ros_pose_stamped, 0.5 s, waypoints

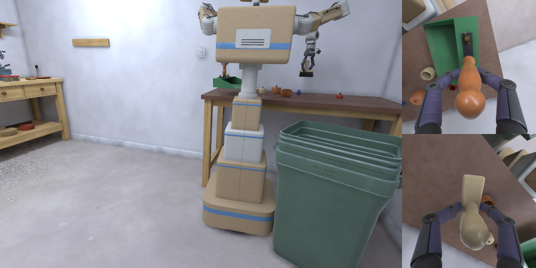R 344 -409 1069, -5 0 -100, -56 83 3, 29, tips 0 -21 145, 0 25 146. L 406 216 1106, 0 0 -100, 42 91 0, 25, tips 0 21 146, 0 -20 146. Base. Camera -1483 -23 1116, 93 21 -32, 23 -97 2
right_pose: {position: {x: 0.3436, y: -0.4094, z: 1.0692}, orientation: {x: 0.291, y: -0.956, z: -0.009, w: 0.021}}
right_gripper: {position: 0.0292}
right_thumb: {thumb_x: 0.0000, thumb_y: -0.0206, thumb_z: 0.1452}
right_index: {index_x: 0.0000, index_y: 0.0252, index_z: 0.1462}
left_pose: {position: {x: 0.4061, y: 0.2156, z: 1.1064}, orientation: {x: 0.216, y: 0.976, z: 0.002, w: 0.001}}
left_gripper: {position: 0.0248}
left_thumb: {thumb_x: 0.0000, thumb_y: 0.0213, thumb_z: 0.1459}
left_index: {index_x: 0.0000, index_y: -0.0200, index_z: 0.1461}
base: {forward: 0.0000, left: 0.0000, turn_left: 0.000}

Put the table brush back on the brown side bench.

right_pose: {position: {x: 0.3715, y: -0.5101, z: 0.9792}, orientation: {x: 0.625, y: -0.780, z: -0.029, w: 0.021}}
right_gripper: {position: 0.0141}
right_thumb: {thumb_x: 0.0000, thumb_y: 0.0081, thumb_z: 0.1311}
right_index: {index_x: 0.0000, index_y: -0.0159, index_z: 0.1262}
left_pose: {position: {x: 0.4085, y: 0.2143, z: 1.0934}, orientation: {x: 0.229, y: 0.973, z: 0.009, w: 0.007}}
left_gripper: {position: 0.0098}
left_thumb: {thumb_x: 0.0000, thumb_y: -0.0039, thumb_z: 0.1353}
left_index: {index_x: 0.0000, index_y: 0.0222, index_z: 0.1179}
base: {forward: 0.0002, left: -0.0002, turn_left: -0.001}
